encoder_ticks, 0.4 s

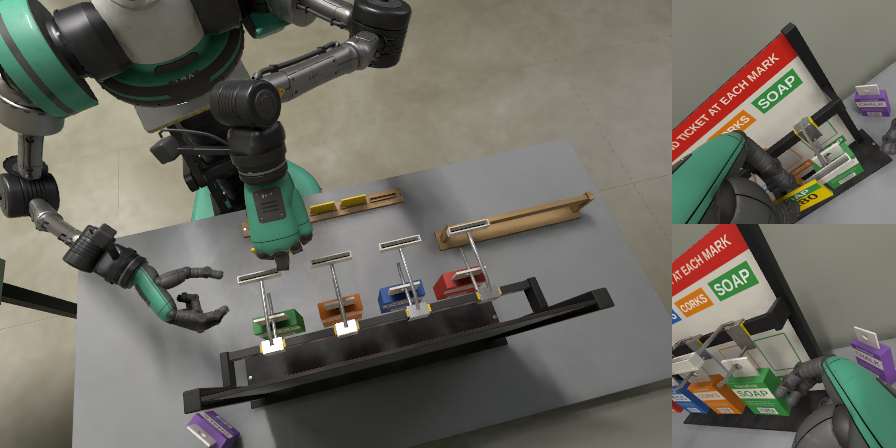R joints 20 42 -12 122 51 -47 72, 546 -118 941, 23 87 -44, 96 -27 -3, 51, tips 15 14 124, 24 80 125, 7 79 125, -10 40 66, -22 40 59. L joints 106 25 -70 91 68 -88 47, 575 13 1078, -1 1 -100, -96 26 1, 0, tips 15 -38 124, 25 -50 126, 7 -52 125, -10 -43 56, -22 -42 51. Torso joints 198. Base. Camera 784 16 1605, -35 16 -92, 47 88 -3
2281,2523,1912,3441,2633,1512,2868,51,15,14,124,24,80,125,7,79,125,-10,40,66,-22,40,59,3255,2337,1249,3078,2820,1047,2579,0,15,-38,124,25,-50,126,7,-52,125,-10,-43,56,-22,-42,51,198,0,0,2048

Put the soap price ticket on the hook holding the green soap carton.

2282,2522,1911,3441,2632,1511,2868,51,15,14,124,24,80,125,7,79,125,-10,40,66,-22,40,59,3289,2245,1232,2970,2815,1060,2572,0,18,-55,118,21,-41,122,6,-44,121,-10,-43,56,-22,-42,51,197,0,0,2048
